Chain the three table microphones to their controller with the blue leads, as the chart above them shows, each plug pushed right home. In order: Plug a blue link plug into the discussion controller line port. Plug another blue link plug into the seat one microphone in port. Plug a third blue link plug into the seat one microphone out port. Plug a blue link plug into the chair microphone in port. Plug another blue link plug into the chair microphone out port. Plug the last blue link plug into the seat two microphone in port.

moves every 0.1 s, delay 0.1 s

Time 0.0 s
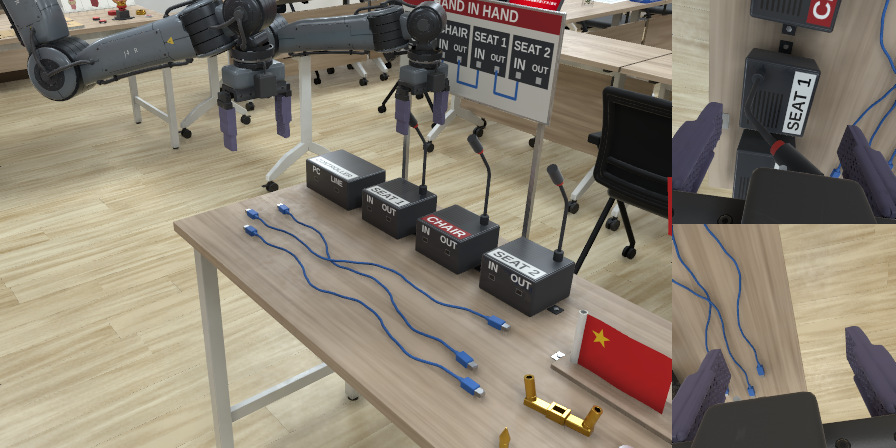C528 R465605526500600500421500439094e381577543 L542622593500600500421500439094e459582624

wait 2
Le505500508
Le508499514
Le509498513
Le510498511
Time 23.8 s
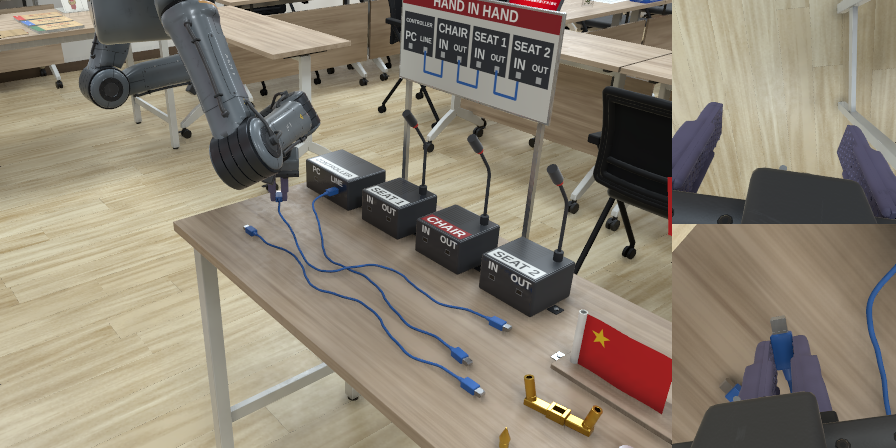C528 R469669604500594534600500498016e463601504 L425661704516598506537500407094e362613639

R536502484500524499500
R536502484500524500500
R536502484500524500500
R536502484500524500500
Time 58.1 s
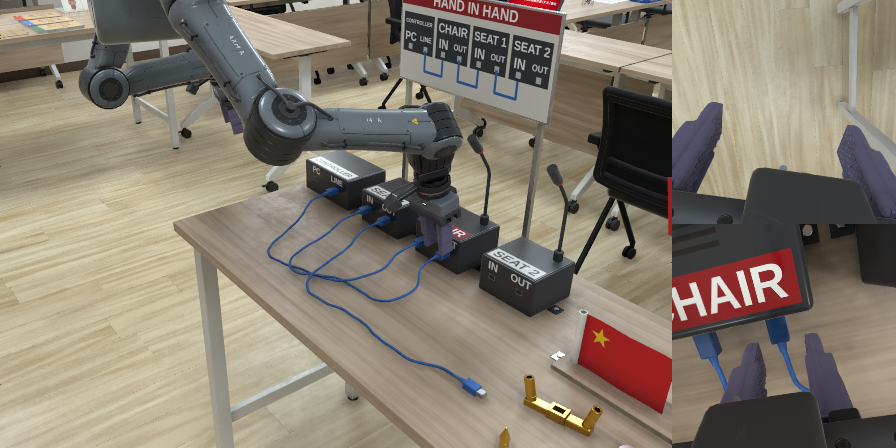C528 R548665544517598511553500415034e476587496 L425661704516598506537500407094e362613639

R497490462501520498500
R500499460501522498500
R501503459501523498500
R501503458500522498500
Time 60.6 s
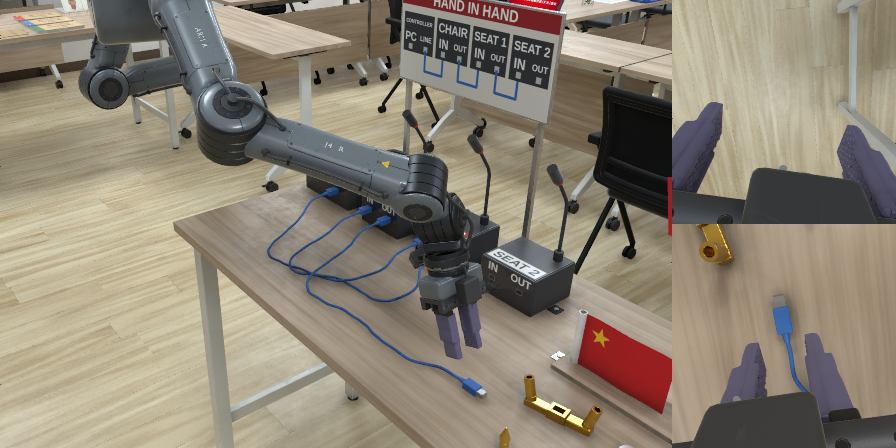C528 R550671464521594473421500438034e463582483 L425661704516598506537500407094e362613639

R507530492500499501500
R506526493
R505518495
R502509497
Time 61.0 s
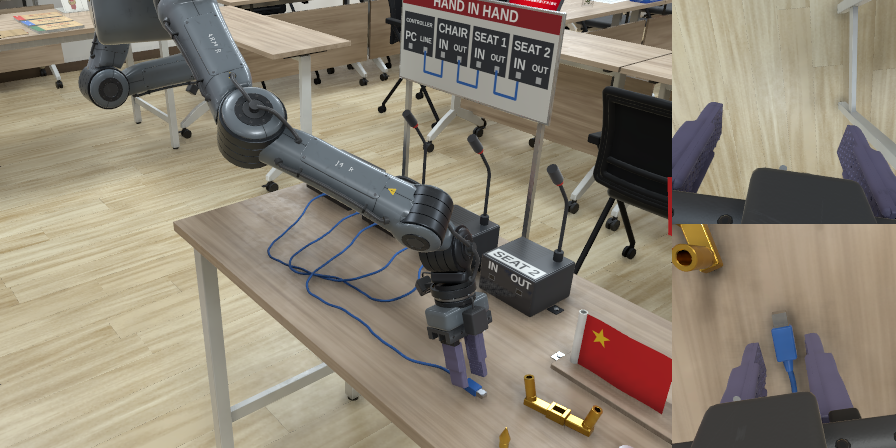C528 R553682461520594473422499438034e469585489 L425661704516598506537500407094e362613639

hold
hold
R500500499500500500466
hold
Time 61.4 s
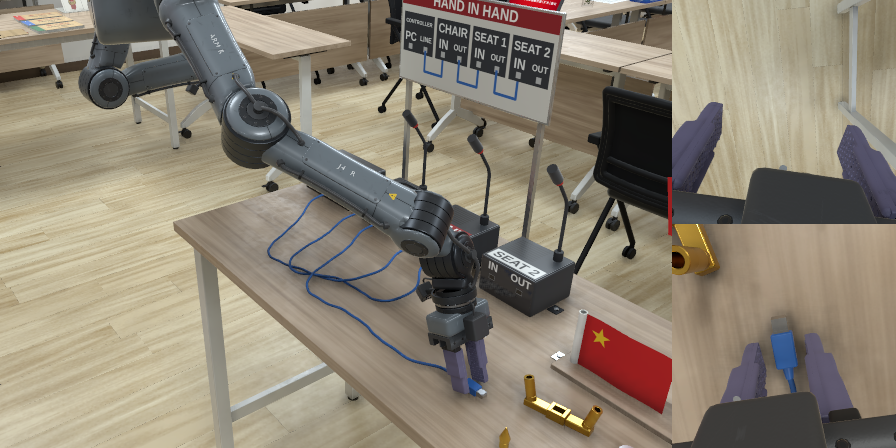C528 R553683461521594473422500438034e469586490 L425661704516598506537500407094e362613639

hold
hold
hold
hold
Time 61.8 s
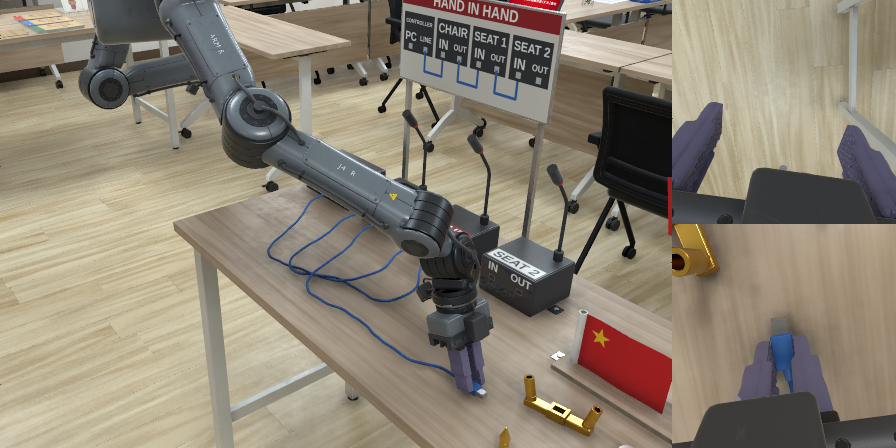C528 R553683461521594473422500438016e469586490 L425661704516598506537500407094e362613639

hold
hold
R501494503500496500500
R502487506500491500500
R503480510500486500500
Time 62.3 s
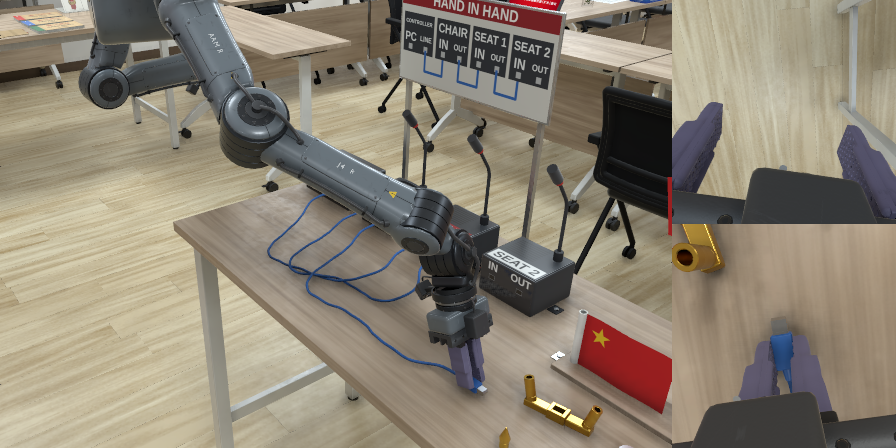C528 R553680462522594475426499433016e468584488 L425661704516598506537500407094e362613639

R503476514500481500500
R504477520501478500500
R504481525501477500500
R504488531500476500500e496487490
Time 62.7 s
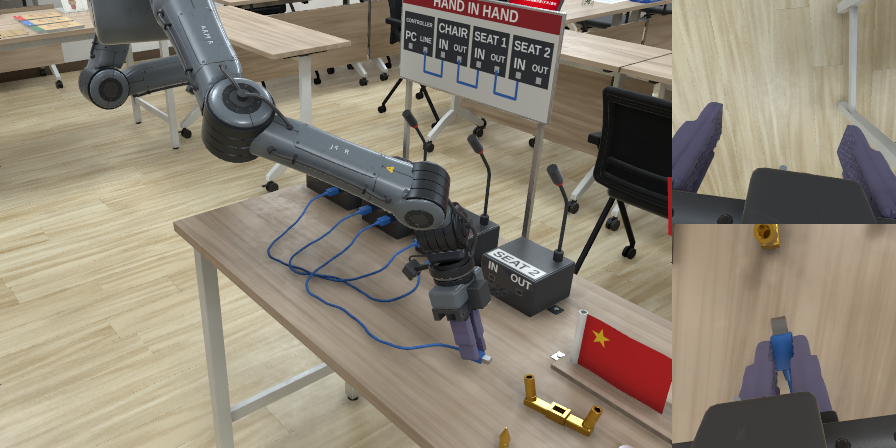C528 R555670471529594483451500413016e464578481 L425661704516598506537500407094e362613639

R503495534500476500500
R503499536501476500500
R503501538501476500500
R504501539500477500500
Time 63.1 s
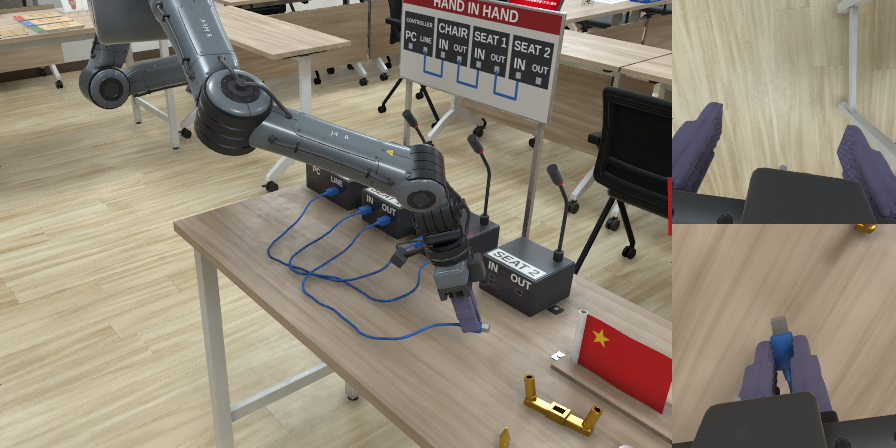C528 R556669486534594495486500401016e464576479 L425661704516598506537500407094e362613639

R504501540500477500500
R503502540500476500500
R503502538500476500500
R506503537501477500500
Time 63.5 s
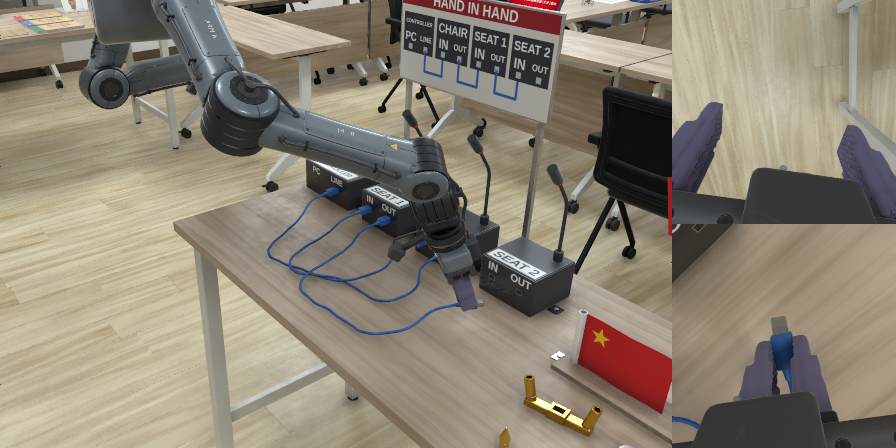C528 R557670504533594507522499402016e466577481 L425661704516598506537500407094e362613639

R508504535501477500500
R511506532500478500500
R513507527500480500500
R512506520500485501500
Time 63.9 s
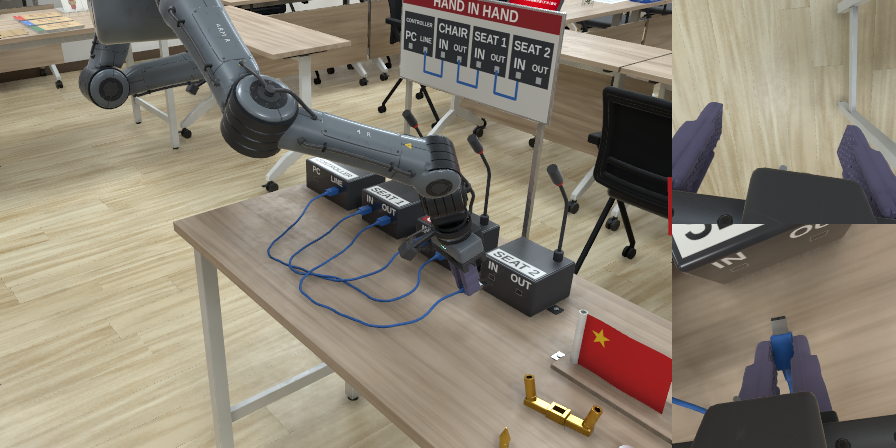C528 R561672517530594517549500413016e471580486 L425661704516598506537500407094e362613639

R509504512500490500500
R504502505500495500500
R500501501
hold
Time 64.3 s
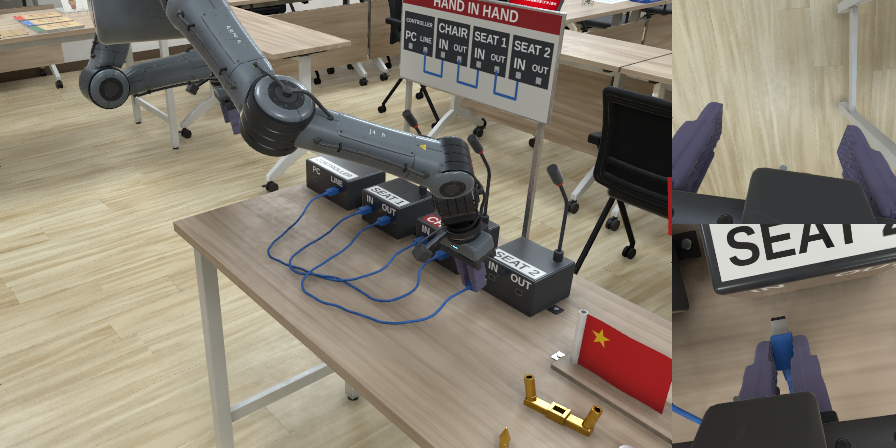C528 R563674521527594521560500420016e477582492 L425661704516598506537500407094e362613639

hold
R505500504500499500500
R510500508
R512500509499499500500
R510500507
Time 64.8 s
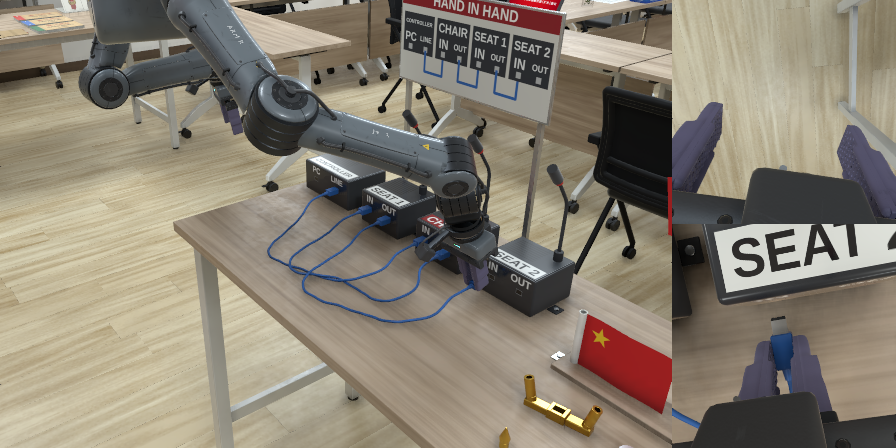C528 R566674524527594521561500421016e480582496 L425661704516598506537500407094e362613639

R509500506
R509499507
R511499508
R512499509
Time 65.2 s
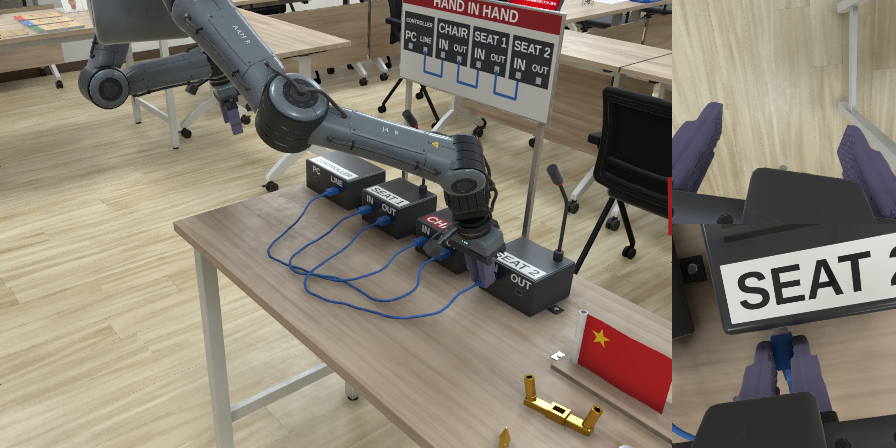C528 R569674525526595520562500421016e483583499 L425662703516598506537500407094e362613639

R511499508
R509500507
R503500502
R499500499
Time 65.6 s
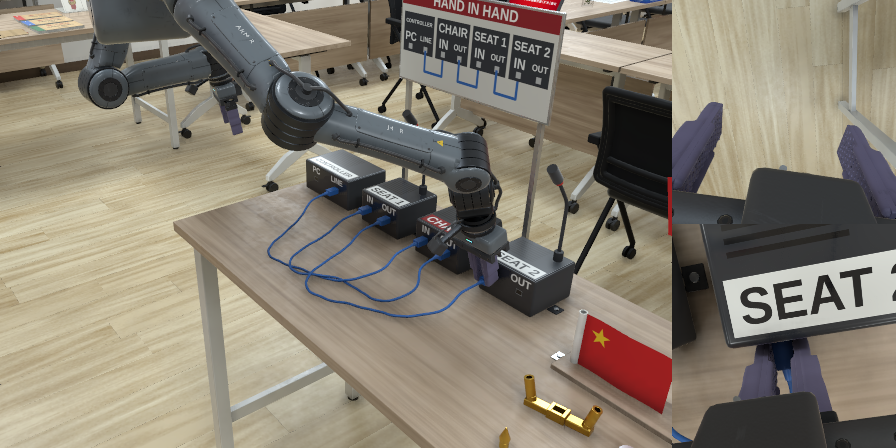C528 R570674526525595520562500421016e484583500 L425662703516598506537500407094e362613639

R498500499
hold
hold
hold
